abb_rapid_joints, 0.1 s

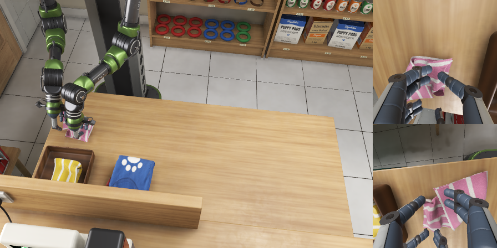R joints -21 2 95 -14 -54 -158, 539 -71 48, 8 2 -100, -100 -5 -8, 36, tips 0 -27 146, 12 26 147, -12 26 147. L joints -22 15 81 -8 -68 -159, 554 33 48, -20 -3 -98, 98 -5 -19, 11, tips 0 14 144, 12 -14 145, -12 -15 145. Torso joints 673. Base. Camera 1303 588 1356, -55 -6 -83, -17 99 4
T_ROB_R: MoveAbsJ [-21.0,1.9,95.2,-14.4,-54.5,-158.0], vmax, fine, tool0;
T_ROB_R: g_MoveTo 35.6;
T_ROB_R: Set_thumb [0.0,-27.0,145.5];
T_ROB_R: Set_index [11.5,25.7,146.6];
T_ROB_R: Set_middle [-11.5,25.7,146.6];
T_ROB_L: MoveAbsJ [-21.8,15.5,80.5,-8.0,-68.1,-159.2], vmax, fine, tool0;
T_ROB_L: g_MoveTo 11.3;
T_ROB_L: Set_thumb [0.0,13.9,144.0];
T_ROB_L: Set_index [11.5,-13.7,145.2];
T_ROB_L: Set_middle [-11.5,-15.4,145.0];
Set_torso [672.7];
Set_base [0.0,0.0,0.0];

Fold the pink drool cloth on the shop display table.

T_ROB_R: MoveAbsJ [-20.3,0.0,96.4,-14.9,-52.0,-158.8], vmax, fine, tool0;
T_ROB_R: g_MoveTo 36.2;
T_ROB_R: Set_thumb [0.0,-27.3,145.6];
T_ROB_R: Set_index [11.5,25.5,146.5];
T_ROB_R: Set_middle [-11.5,25.6,146.2];
T_ROB_L: MoveAbsJ [-22.0,16.8,77.8,-7.9,-67.2,-159.1], vmax, fine, tool0;
T_ROB_L: g_MoveTo 11.6;
T_ROB_L: Set_thumb [0.0,13.0,144.3];
T_ROB_L: Set_index [11.5,-13.6,145.8];
T_ROB_L: Set_middle [-11.5,-14.8,146.1];
Set_base [0.0,-0.2,0.0];
